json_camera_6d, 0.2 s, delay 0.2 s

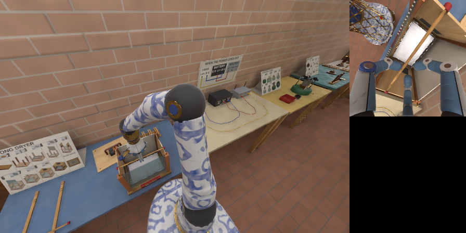R -203 225 675, -1 73 68, -50 -60 63, 28, tips 0 -22 133, 19 11 133, -19 11 133. Base. Camera 1616, 0 -74 -67
{"arm": {"position": [-0.203, 0.225, 0.675], "rotation": [-0.867, 0.333, -0.372, -0.499, -0.596, 0.630], "gripper": 0.028, "thumb": [0.000, -0.022, 0.133], "index": [0.019, 0.011, 0.133], "middle": [-0.019, 0.011, 0.133]}, "base": [0.000, 0.000, 0.000]}

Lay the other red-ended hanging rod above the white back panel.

{"arm": {"position": [-0.237, 0.274, 0.591], "rotation": [-0.874, 0.322, -0.363, -0.485, -0.596, 0.639], "gripper": 0.029, "thumb": [0.000, -0.022, 0.133], "index": [0.019, 0.011, 0.133], "middle": [-0.020, 0.011, 0.133]}, "base": [0.000, 0.000, 0.000]}
